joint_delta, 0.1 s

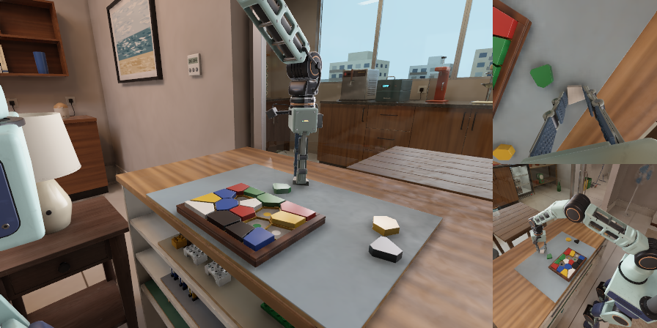R joints -15 65 -13 64 15 51 43, 660 88 40, 1 0 -100, 68 73 1, 38. Torso joints 416. Base. Camera 105 -328 271, 62 73 -29, 76 -66 -2

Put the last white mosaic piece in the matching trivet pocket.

R499502500496500503503489 B500500500
